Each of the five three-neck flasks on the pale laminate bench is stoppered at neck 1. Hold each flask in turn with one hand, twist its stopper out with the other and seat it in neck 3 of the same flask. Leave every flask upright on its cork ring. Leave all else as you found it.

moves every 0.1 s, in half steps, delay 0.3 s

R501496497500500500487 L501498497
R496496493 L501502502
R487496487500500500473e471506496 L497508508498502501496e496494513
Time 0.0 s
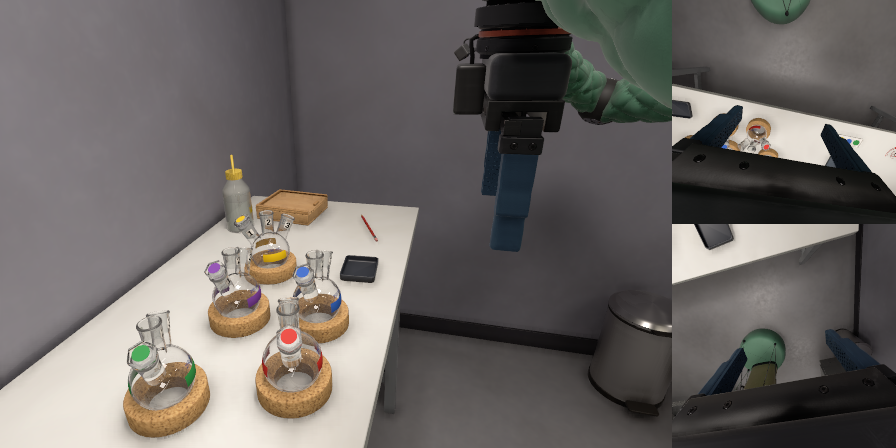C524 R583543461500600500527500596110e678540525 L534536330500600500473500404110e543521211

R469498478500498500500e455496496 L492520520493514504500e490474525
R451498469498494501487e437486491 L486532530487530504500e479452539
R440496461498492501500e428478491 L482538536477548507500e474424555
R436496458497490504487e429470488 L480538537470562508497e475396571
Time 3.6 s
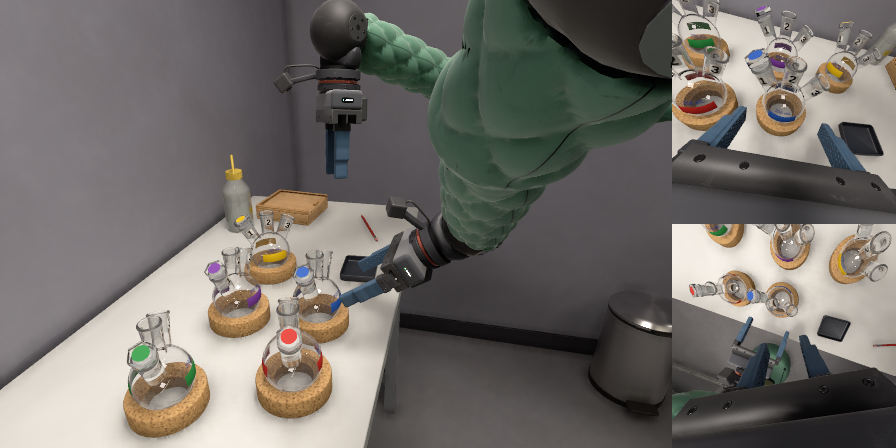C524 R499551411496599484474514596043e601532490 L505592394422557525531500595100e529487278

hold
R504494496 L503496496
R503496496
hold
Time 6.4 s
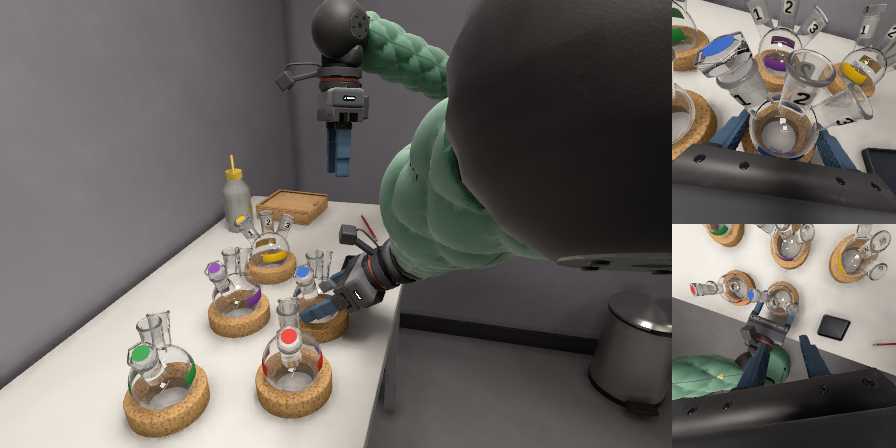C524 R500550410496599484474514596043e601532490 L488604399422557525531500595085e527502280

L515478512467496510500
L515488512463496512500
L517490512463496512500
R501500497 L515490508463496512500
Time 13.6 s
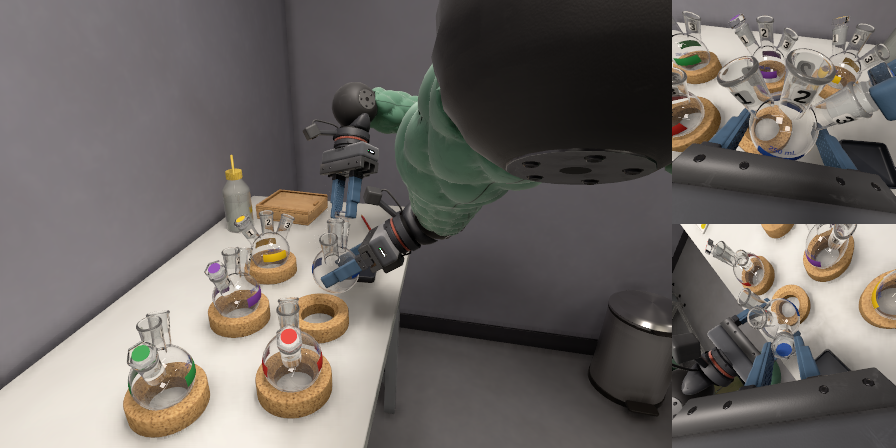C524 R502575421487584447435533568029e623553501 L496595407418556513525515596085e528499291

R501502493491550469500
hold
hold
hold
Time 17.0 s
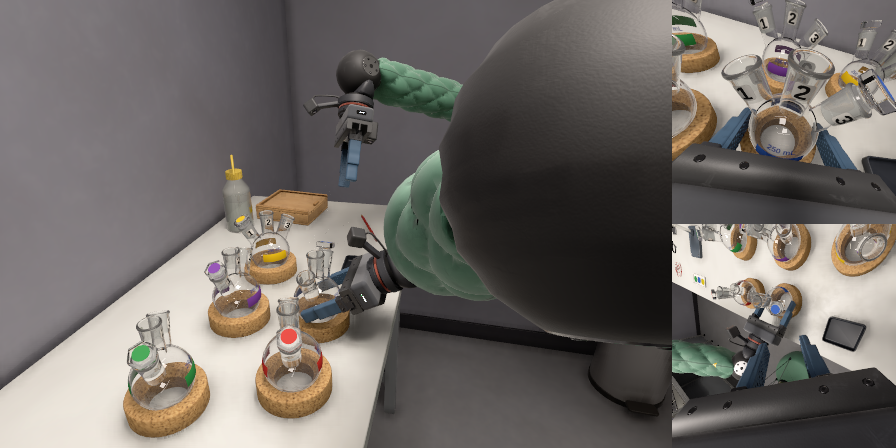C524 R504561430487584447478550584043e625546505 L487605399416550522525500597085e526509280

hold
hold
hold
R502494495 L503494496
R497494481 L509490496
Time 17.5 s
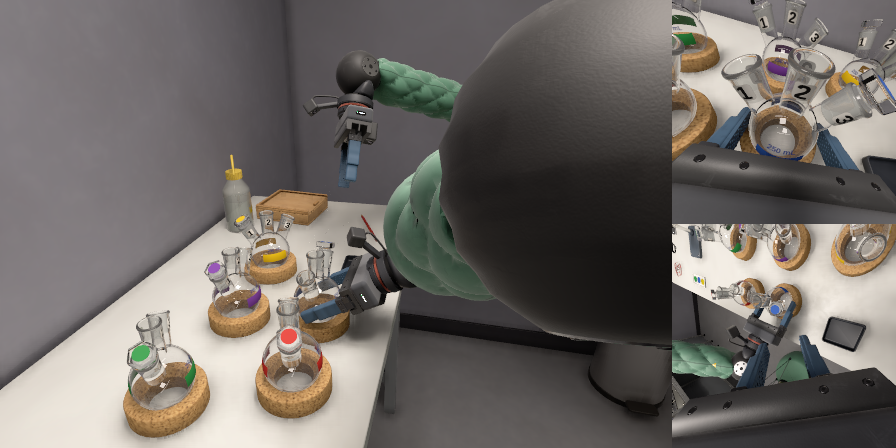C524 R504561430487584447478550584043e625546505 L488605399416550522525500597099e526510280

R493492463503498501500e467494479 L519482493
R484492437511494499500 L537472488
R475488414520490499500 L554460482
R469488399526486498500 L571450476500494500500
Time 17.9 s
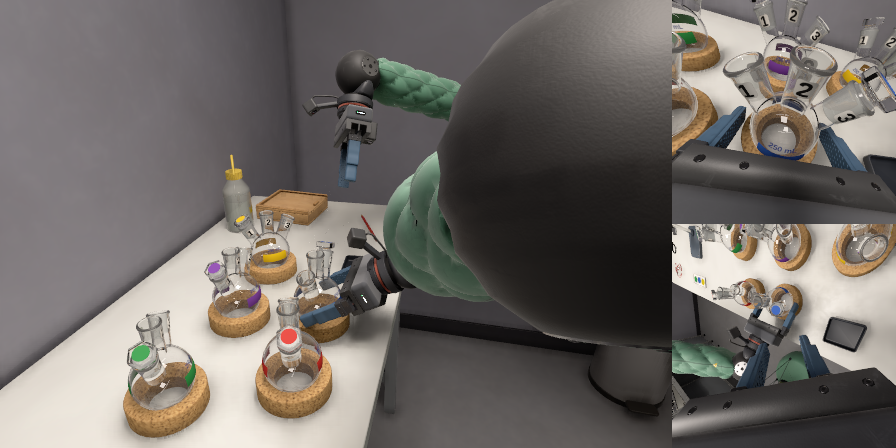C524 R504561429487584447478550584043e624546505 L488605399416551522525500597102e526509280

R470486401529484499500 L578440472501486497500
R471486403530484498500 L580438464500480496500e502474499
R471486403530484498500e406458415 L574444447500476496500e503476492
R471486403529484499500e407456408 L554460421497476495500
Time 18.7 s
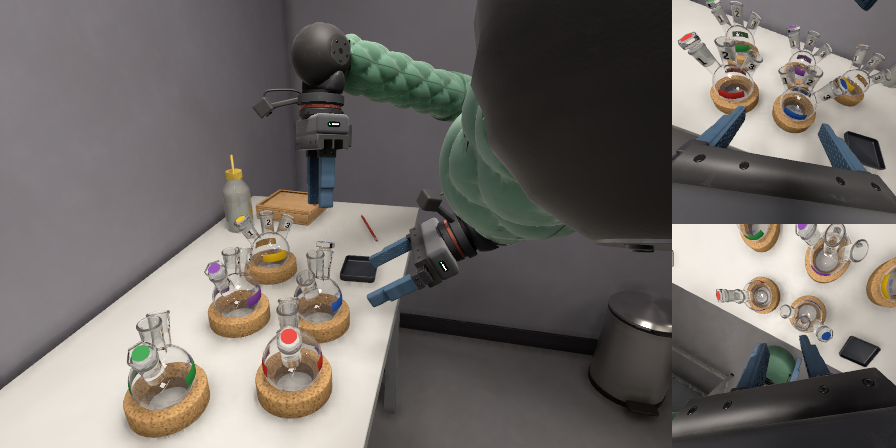C524 R492558393496597476462521590043e592533480 L513586385416554508509499600102e527498273

R470486405529484499500 L436524463498488496500
R471484407527484500500e438456377 L445518485499494498500
R473482411523486502500e450442382 L463512494e499512498
R481486431514492502500e467444412 L484502499
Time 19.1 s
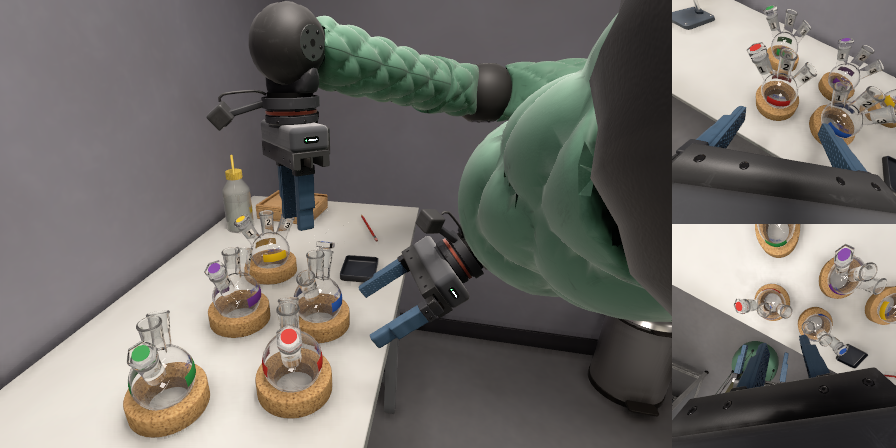C524 R485556372500600497453502588043e576523459 L507589365418557494492499600102e528500260

R489486456507498501500e481464440
R497496481e487496462
R499496494 L502496504
hold
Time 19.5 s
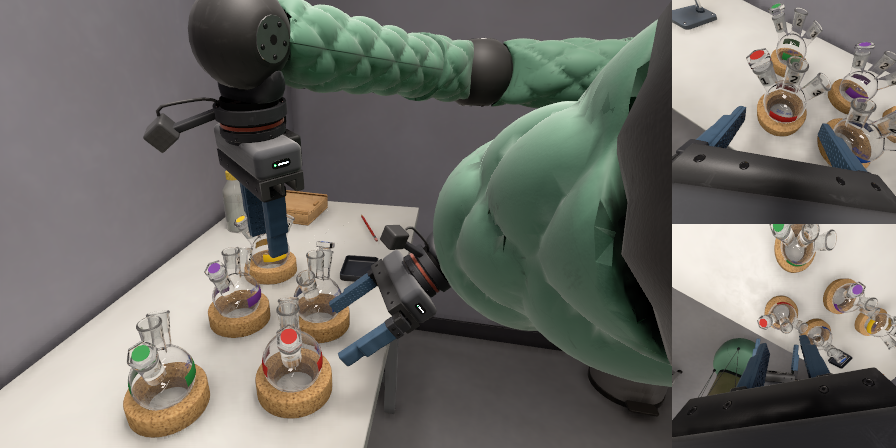C524 R479553353500599514444489582043e566511438 L498592363419557491489500599102e528501257

hold
hold
R504496500
hold
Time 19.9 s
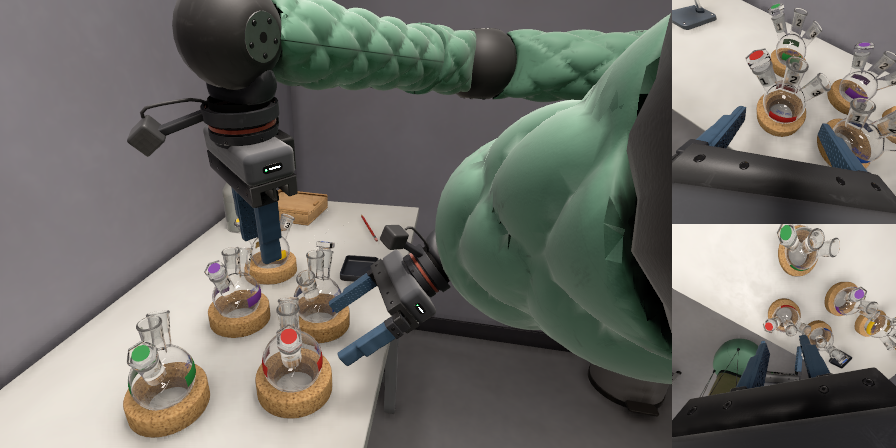C524 R478553351500599515445488582043e565509434 L498592363419557491489500599102e528502257

hold
R504496504
R504496507 L503496505
L504496507
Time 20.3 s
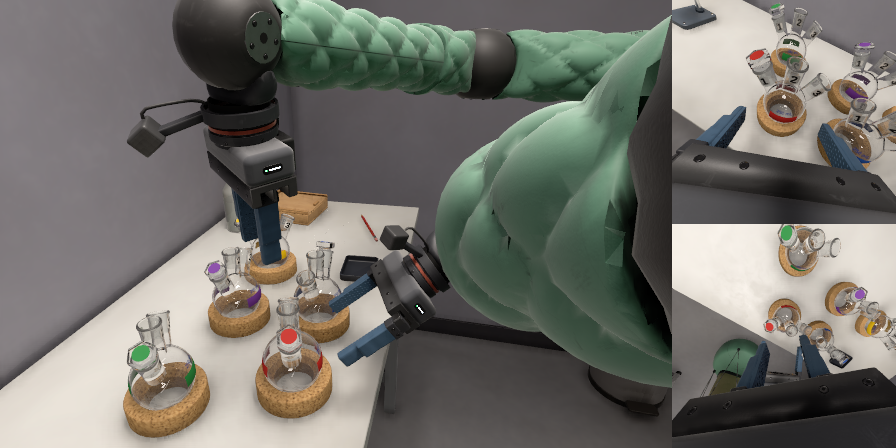C524 R478553350500599515445488582043e565509434 L498592363419557491489500599102e528502257

R504498503
hold
hold
L488508499
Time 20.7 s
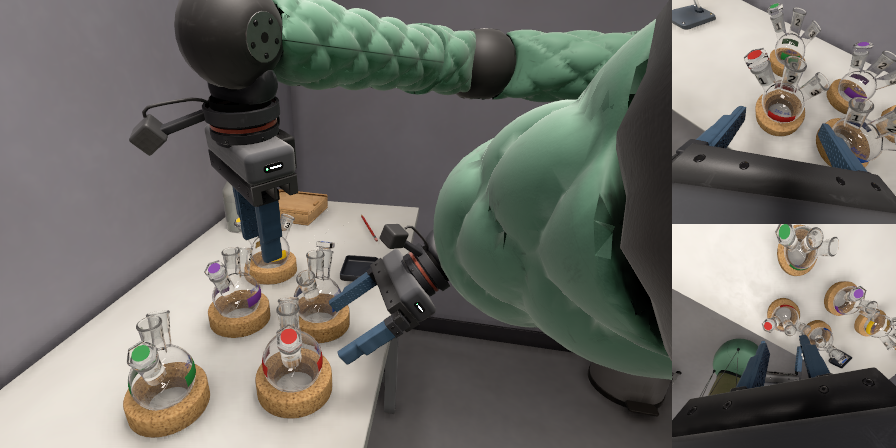C524 R478553351500599514445488582043e565509435 L498592363419557491489500599102e528502258

L471518496500498500500
R504496503 L449534492
L435544490498498501500
L440542492e496532506
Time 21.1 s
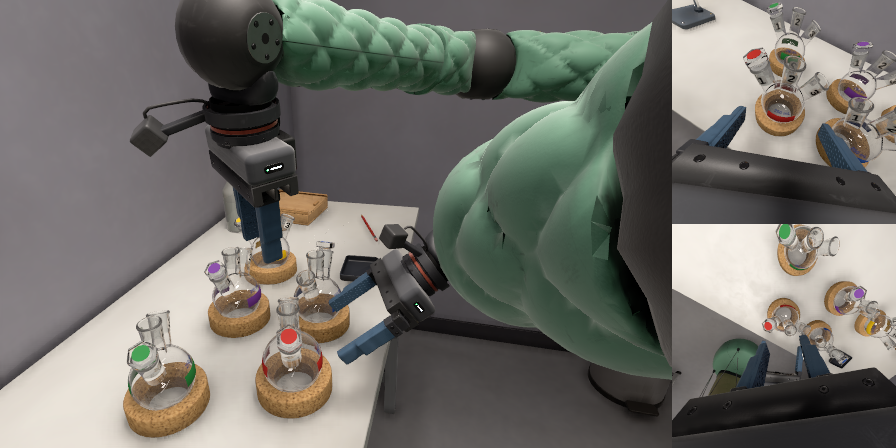C524 R478553351500599515445488582043e565509435 L497593363419557491489500599102e528502258

L453532495e497524508
L469520496e498520505
L484512499e498518505
L494500501
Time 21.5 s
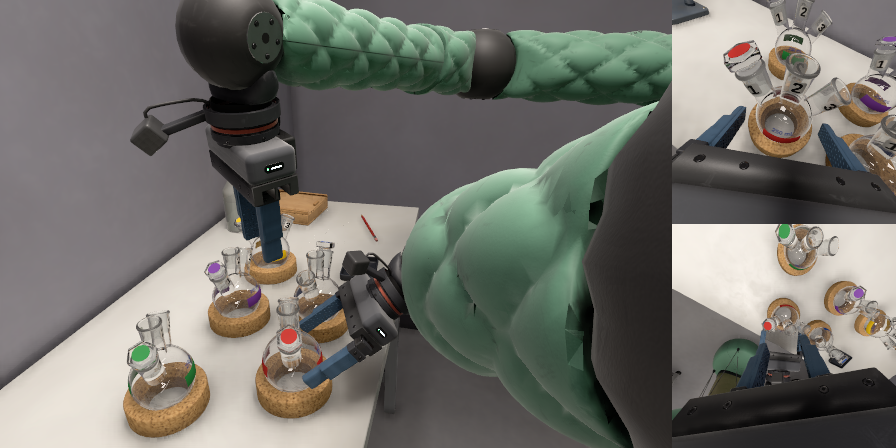C524 R478553351500599514445488582043e566509435 L485602362419557489488501599102e527507258

hold
hold
L503498501500500500465
hold
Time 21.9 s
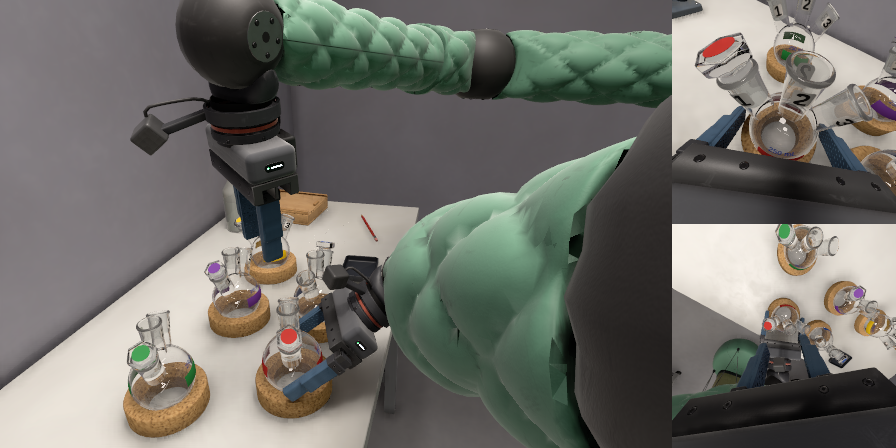C524 R478553351500599514445488582043e566509435 L480605361419557490488500599102e527509258

hold
hold
hold
hold
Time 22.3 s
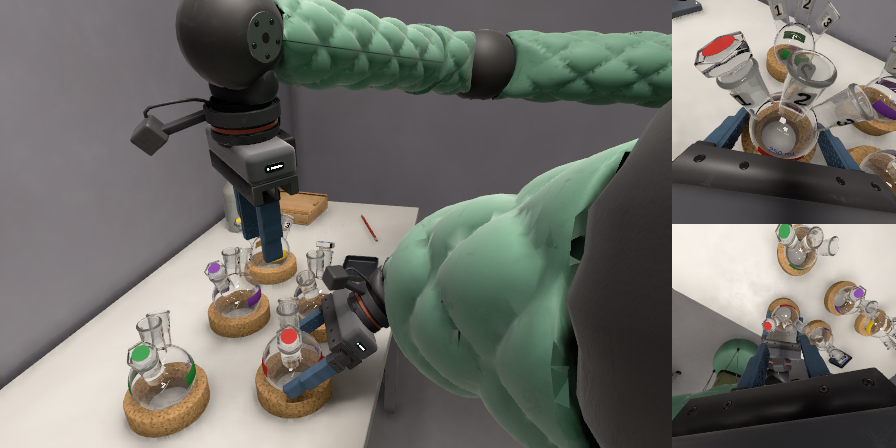C524 R478553351500599514445488582043e566509435 L480605361419557490488500599085e527509258

hold
hold
hold
L503496501
L502496499
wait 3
L503484501
L503472501
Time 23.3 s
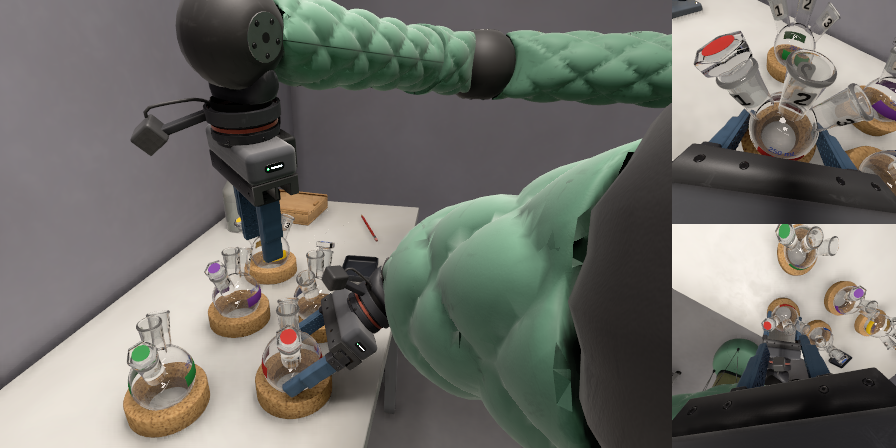C524 R478553351500599514445488582043e566509435 L480605361419557490488500599085e527509258

L500454500498500501500
L496446500493502499500
R503498501 L490456498481504498500
R503506501 L489476496470504497500
R503526505498498501500 L489490496467504496500e496478547
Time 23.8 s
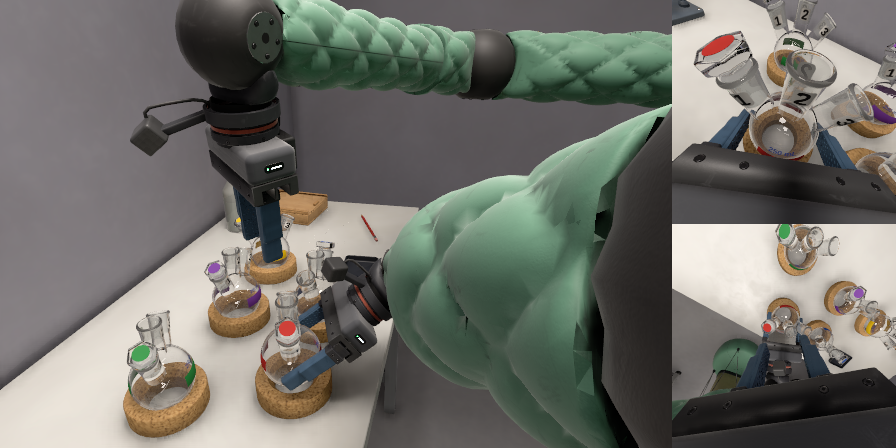C524 R478553351500599515445488582043e566509435 L480600360419557490488501599085e528506256

R504544507 L491494496471504496500
R504546507 L493494499481504498500
R502534504 L496496497488502499500
R503516501
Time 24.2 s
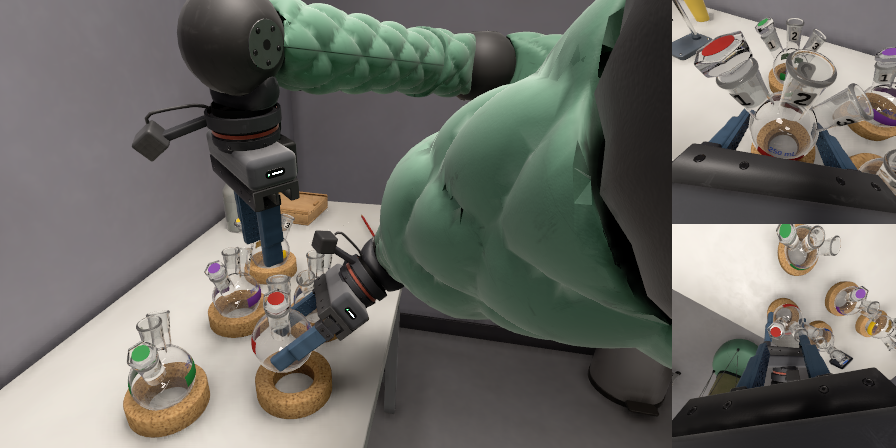C524 R478555352499599514444488582043e566511436 L477595359419556482491519598085e528499261

L502496499498500501500
R504496503
hold
hold
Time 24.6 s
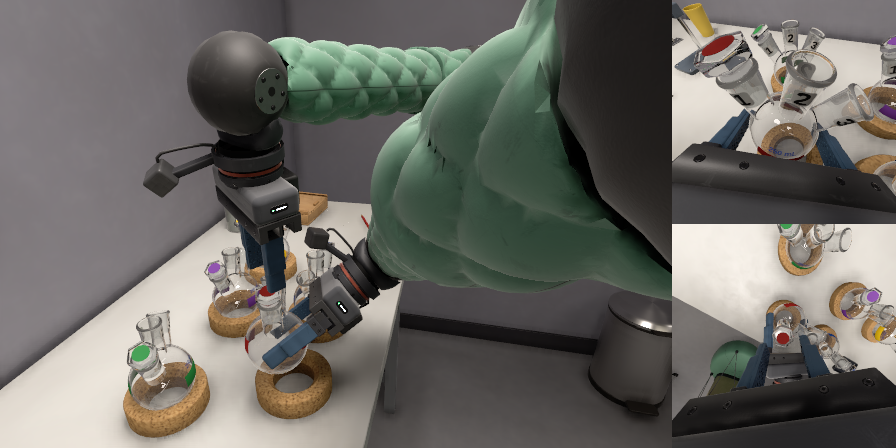C524 R478563352499599514444488582043e566515437 L475595359420555478493529596085e528496264

R503498501
hold
hold
R504496498
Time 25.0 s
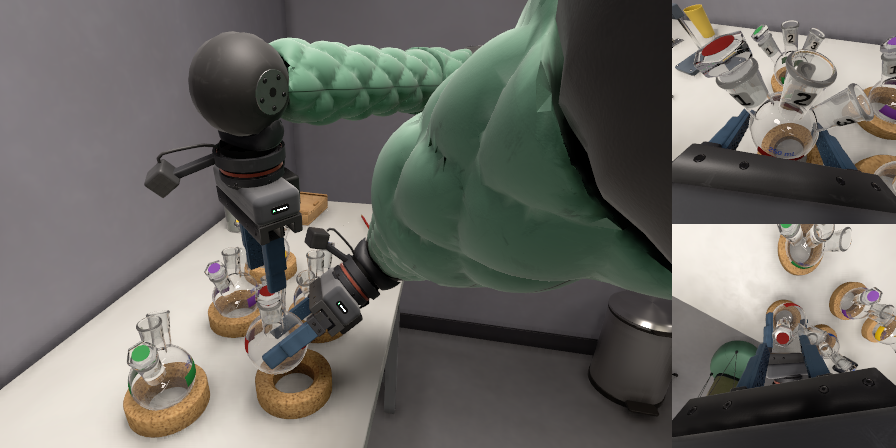C524 R478563353499599514444488582043e566516437 L475595359420555478493529596085e528497264

hold
R502496499
hold
hold
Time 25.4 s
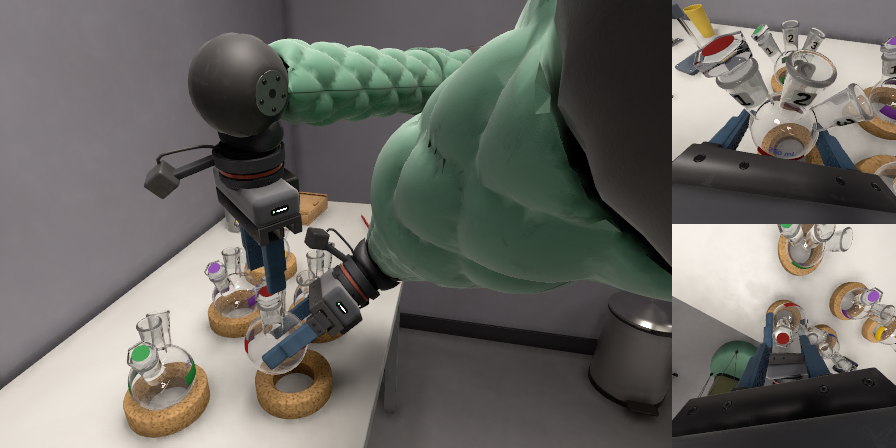C524 R478564352499599514444488582043e566516437 L475595359420555478493529596085e528497264

hold
R503504501
R504512503502500499500
R503524505
R501530506
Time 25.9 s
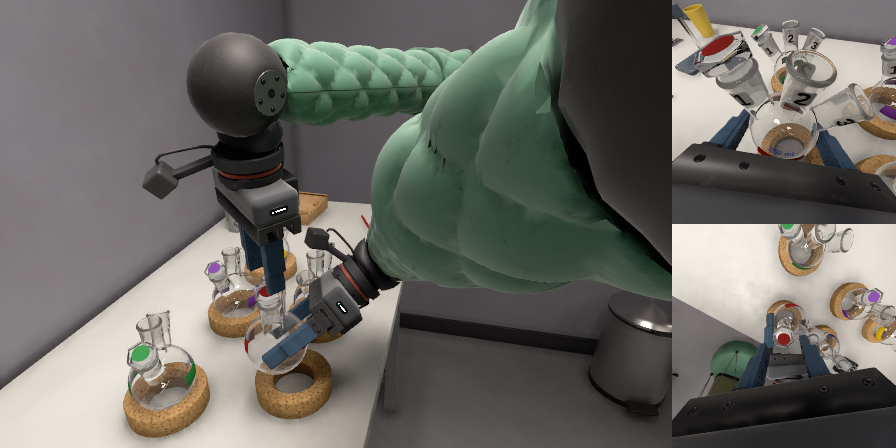C524 R478564352499599514444488582043e566516436 L475595359420555478493529596085e528497264

R503526505e497520490
R504516503e496514488
R503506501e496506487
Re495510485
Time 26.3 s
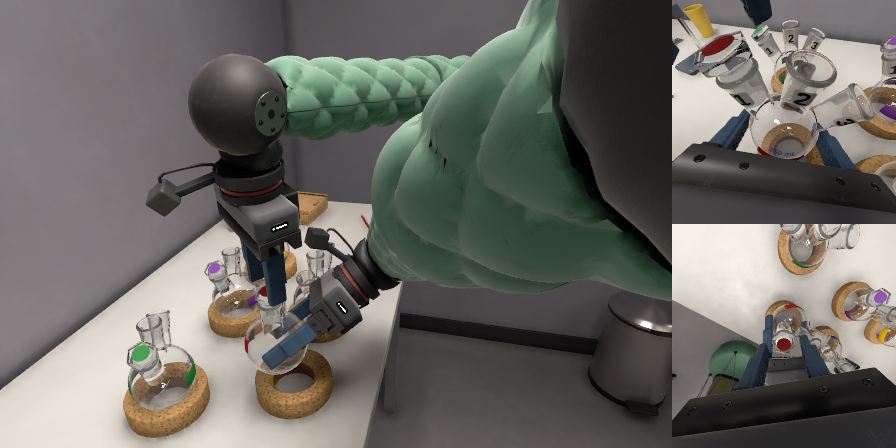C524 R478569353500599515444488582043e566518436 L475595359420555478493529596085e528497264

hold
R504496503500502500468
R504498503 L504496503
R503498501500500500500
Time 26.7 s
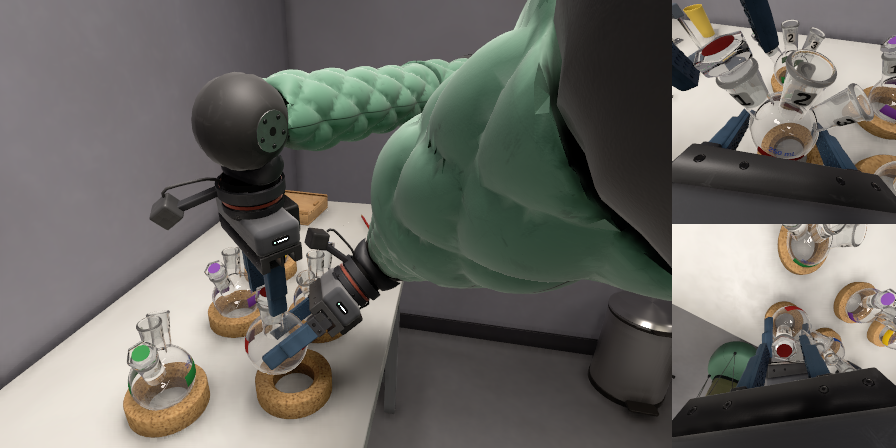C524 R478571353500599515444488582043e566519436 L475595359420555478493529596085e528497264

hold
R503496501500496500500
R504496500499484498500
R503494501500468496500
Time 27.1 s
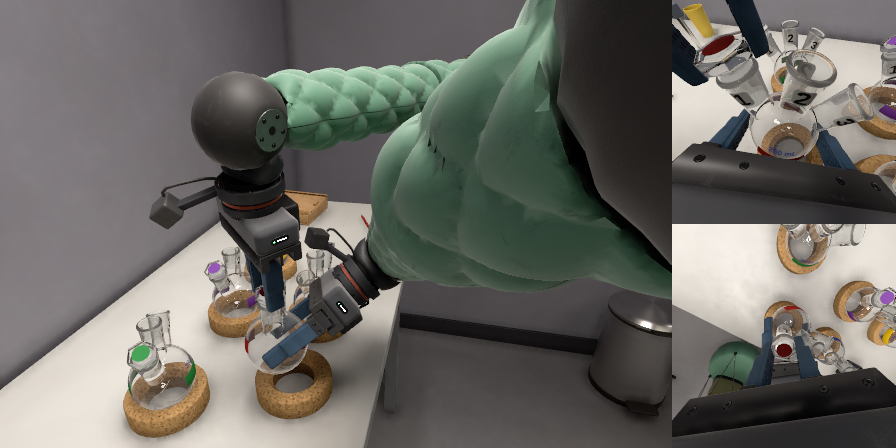C524 R478571353500599515445488582029e566519436 L475595359420555478493529596085e528496264

R503494501500448491500
R503494501500434491500
R504492500500440491500e496498487
R504488498499454494500e496496487
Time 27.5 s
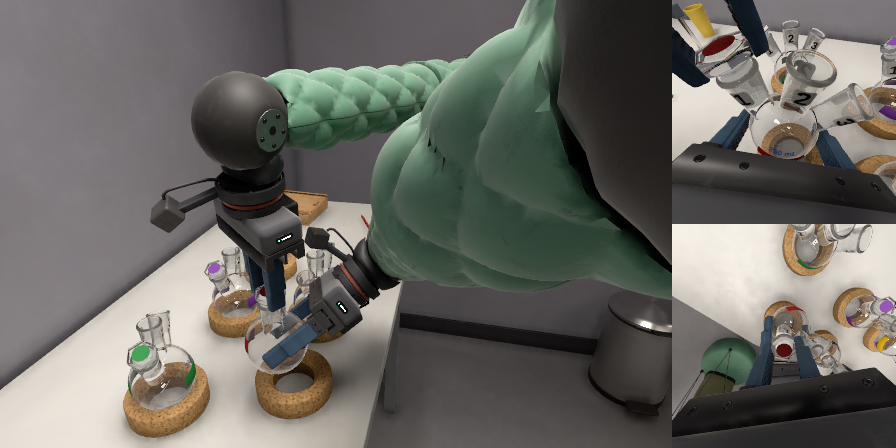C524 R478571353500599515435488575029e566519436 L475595359420555478493528596085e528496264

R504480498500470496500e494496483
R503470496499480498500e495492485
R501450497496482497500
R497440504492482497500 L503494501503500501500
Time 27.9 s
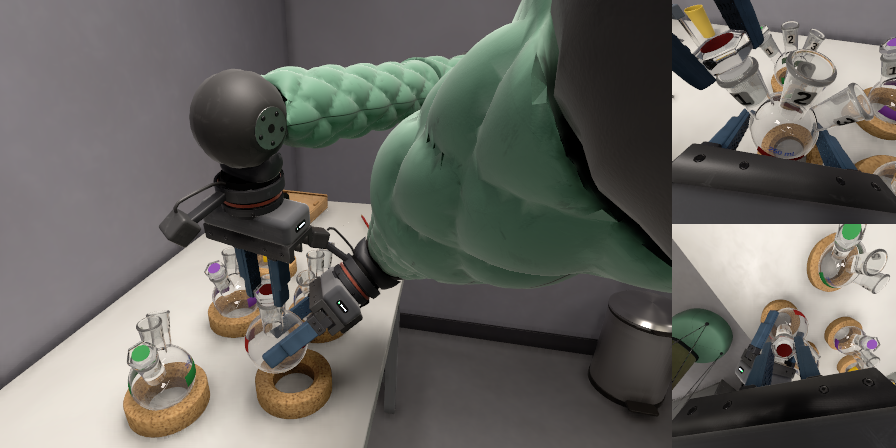C524 R478570353500599515410494543029e566517436 L475594359420555478493529596085e528496264

R492454524481490498500 L504496503510500502500
R486476543472498498500 L504498503514500502500
R487492558465500497500 L502498504516500501500
R495500556463500498500 L502496504519500502500
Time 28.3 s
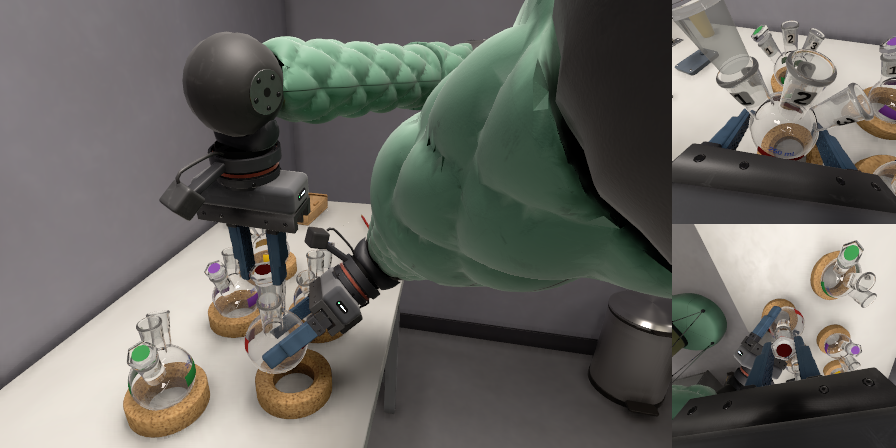C524 R477562352500599513404496529029e566513437 L476595359420555478493528596085e528496264

R498504559463500498500 L503496501519500502500
R504506556465500497500e528550551 L504496503519500502500
R509510554465500497500 L503496501517500503500
R511514553466502499500 L503498501517500503500
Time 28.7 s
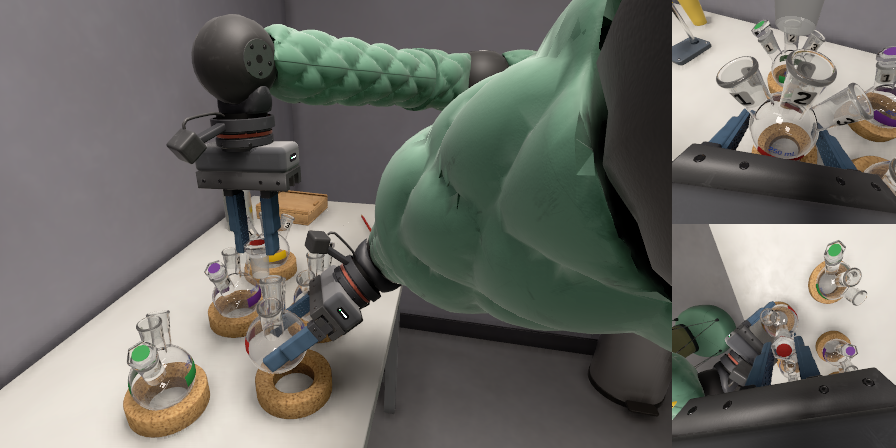C524 R474559363502599490404504527029e571519449 L476595359419557484493516598085e528499259

R512522537475502499500 L504498503512500501500
R510520515486500498500 L501496502507500501500
R507512501
R504502500497500499500
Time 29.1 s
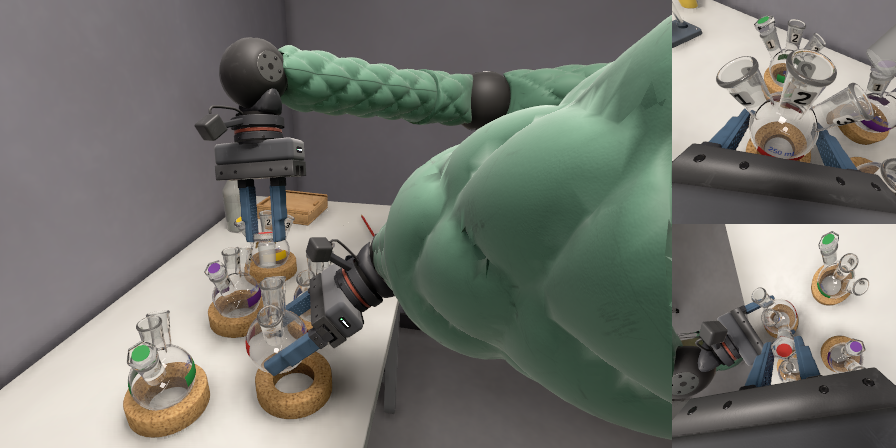C524 R475562374503594465404512526029e579530462 L476595360418557492492503600085e529502253

hold
hold
L503496501
R503498501
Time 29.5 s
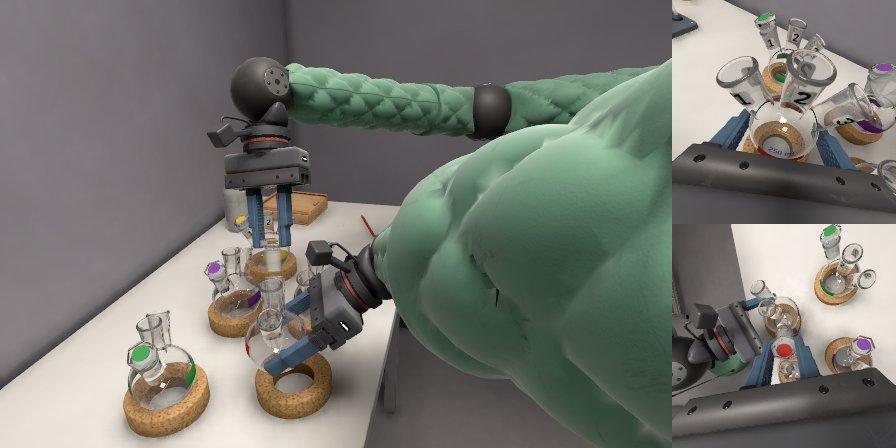C524 R476566376504591459404515525029e581535465 L476595360418557494492500600085e529502252

hold
hold
L502496499
hold
hold
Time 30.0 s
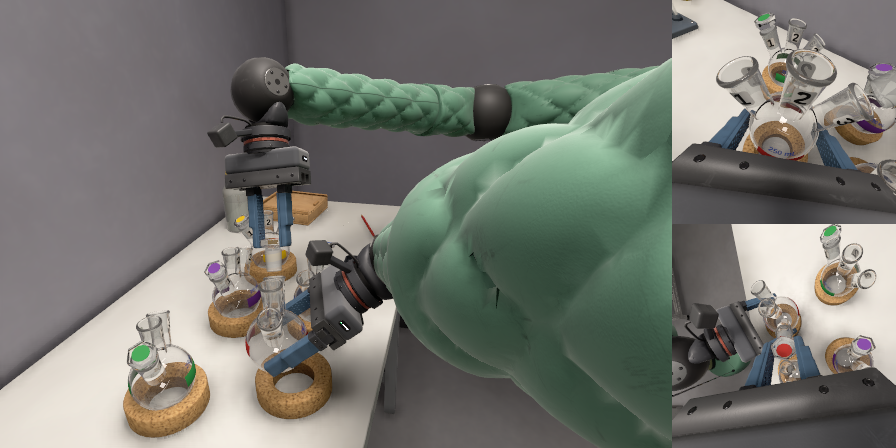C524 R476566376504591459404515525029e581535465 L476595360418557494492500600085e529502252

hold
R501500497
R499508494
R502516490
R503522487500502500500
R504526487499514494500
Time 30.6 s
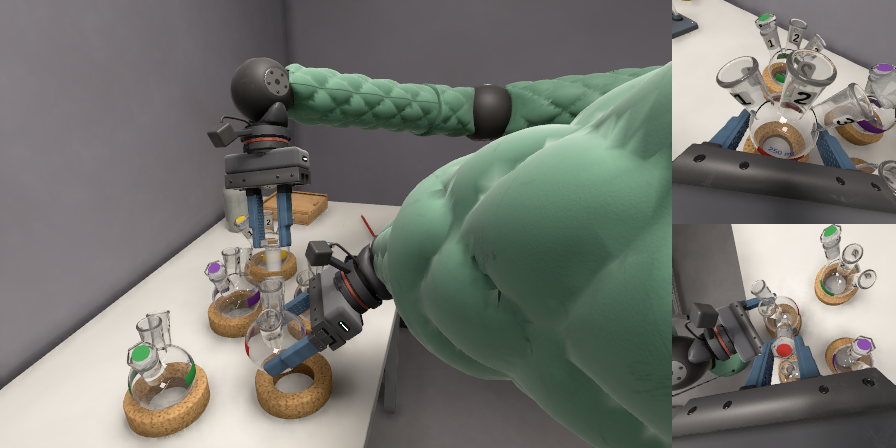C524 R476566376504591459404515525029e581535465 L475595360418557494492500600085e529502252

R504528487501528488500
R504522489502534486500e491512482
R504516489501534484500e491508482
R504514491501536484500e492508484
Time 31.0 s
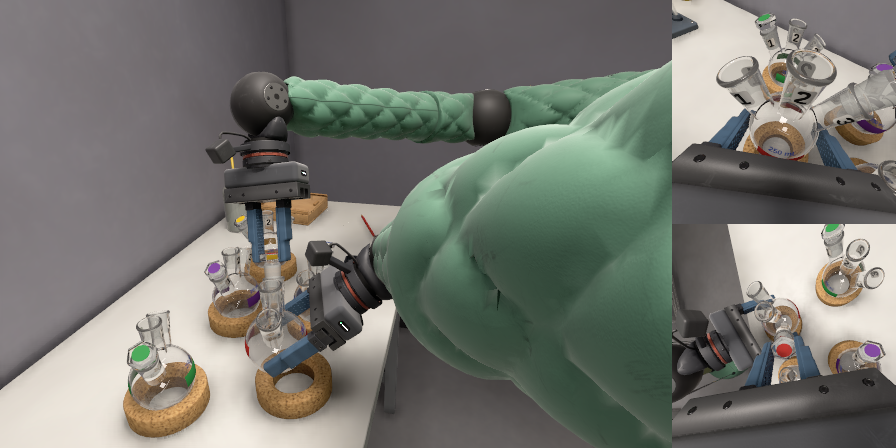C524 R476571373504591458406517529029e581538464 L475595360418557494492500600085e529502252

R504514491502540481500e491508482
R504510494503556474500e492506484
R503506496503570470500e490502485
R504504496502552477500 L504490503501498502500
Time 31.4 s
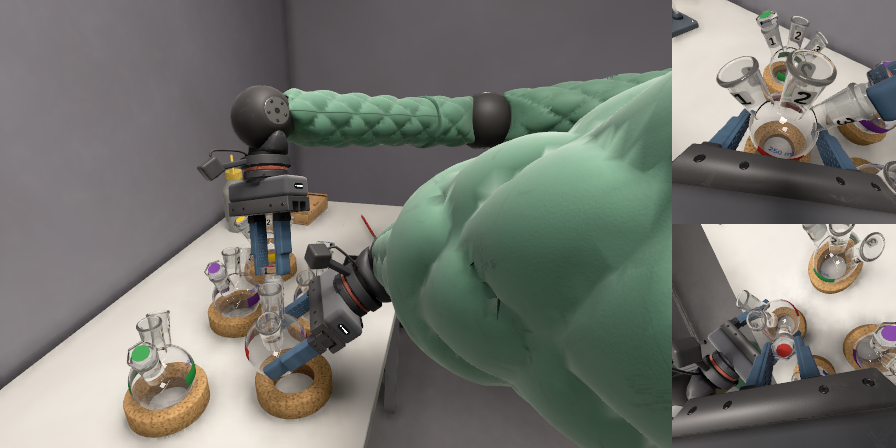C524 R476575372504591458418527551029e581538463 L475596359419558493492500600085e529503252

R504502496499522489500 L502490504
hold
hold
R504498498500502500500
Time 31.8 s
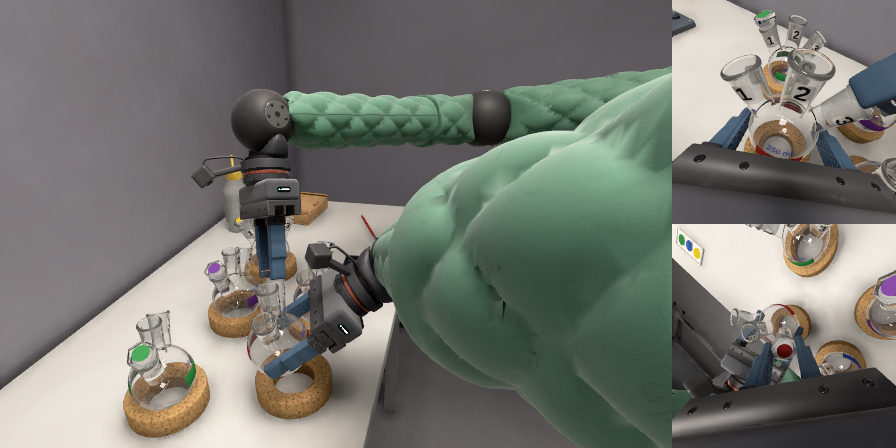C524 R476575372504591459449537578030e580537463 L476596359419558495494500600085e529503251

R504492500
R505490502
R505490502
R504490503
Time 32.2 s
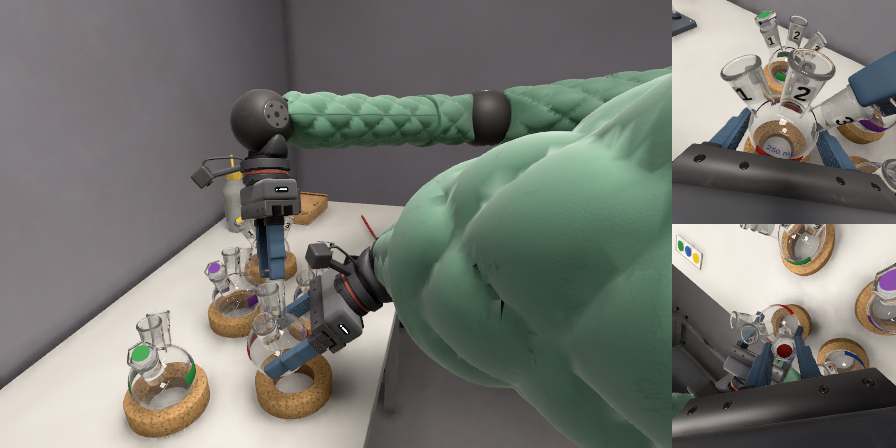C524 R476575372504591459451538579030e580537463 L476596360418558495493500600085e529503252

R503492501
hold
hold
R503494501499502498513
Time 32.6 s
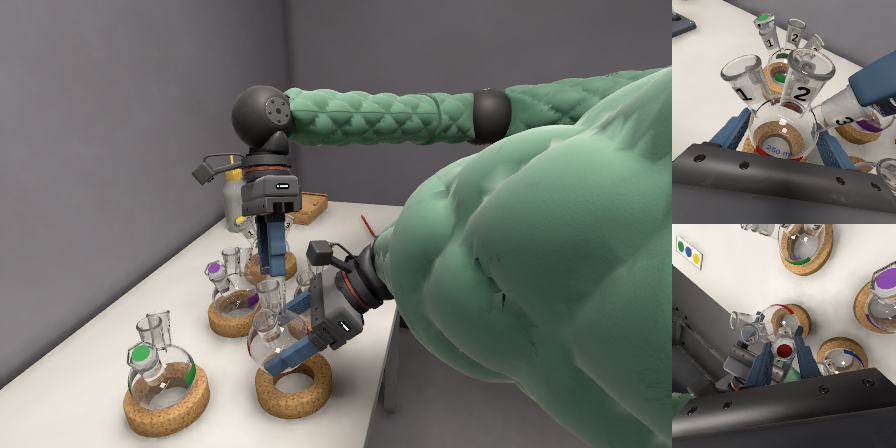C524 R476574372503591459451537579030e581537464 L476595360418557495493499600085e529502252

hold
hold
hold
R504484507
R502462517 L505496502
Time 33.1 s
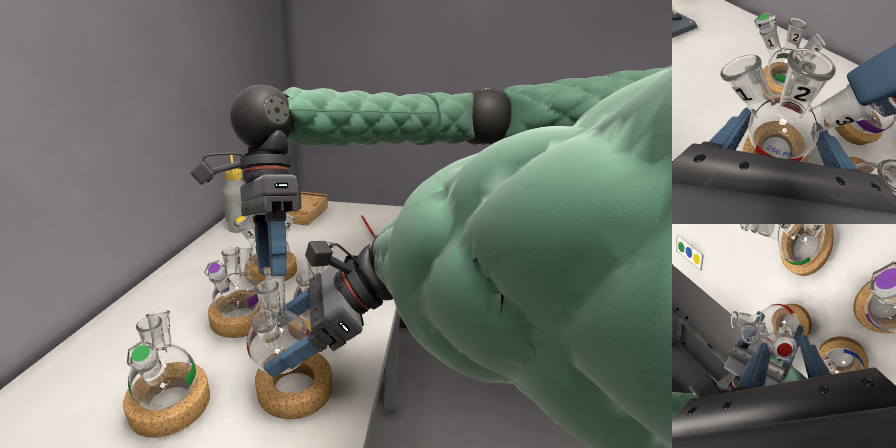C524 R476574372504591459452538579043e580536463 L475595360418558494493500600085e529503252

R500438527 L513496503500494504500
R501424533 L520496504500488509500
R501436529 L521508505498486510500
R501466515 L519530506497488508500
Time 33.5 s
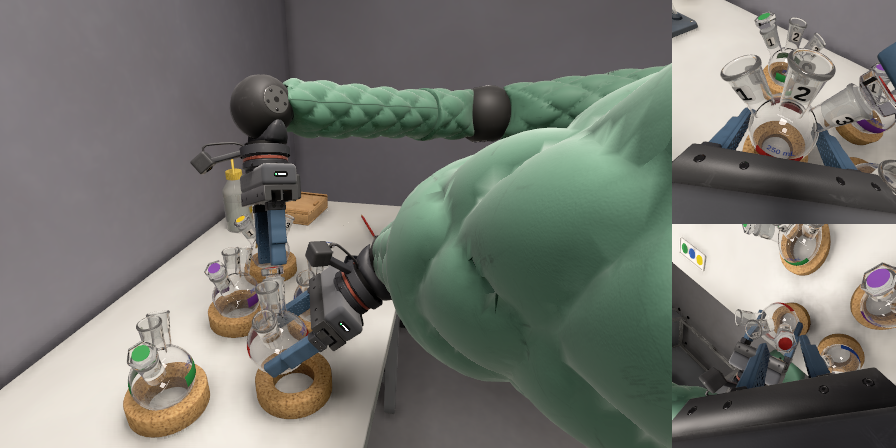C524 R476569374504591459452538579043e581535464 L476595360418557494492500600085e529503252

R502490504 L513540504498492505500e493538539
R500496500e492500488 L507536501e492532529
L504524500e496526520
L504512498
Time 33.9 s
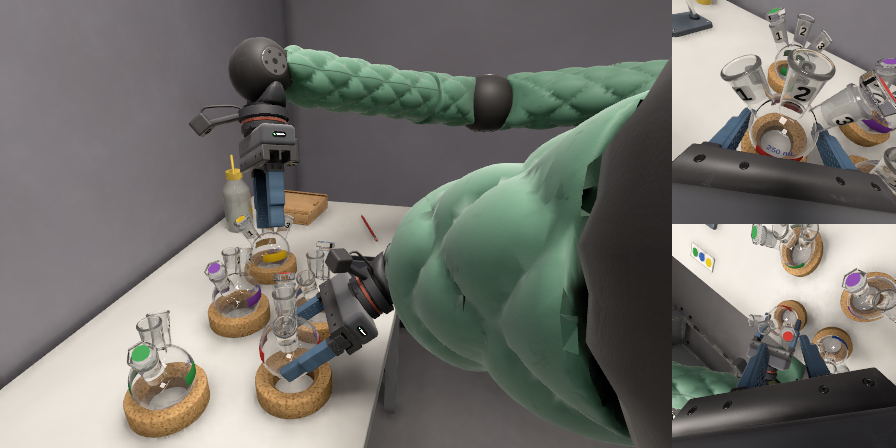C524 R476559379504591459452538579043e581530466 L480600361416552486483500599085e527507258

L504504498
hold
hold
L503502501
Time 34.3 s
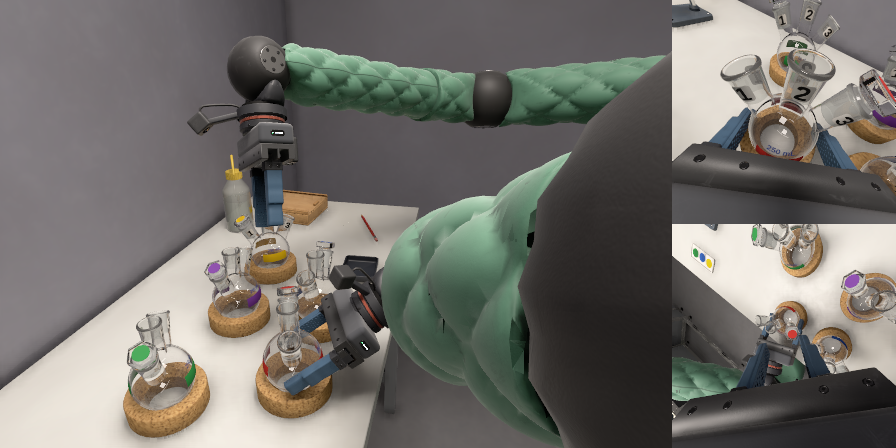C524 R476559379504591459452538579043e581528466 L480605361416552485482500598085e527510261

hold
L503502501500500500517
hold
hold
hold
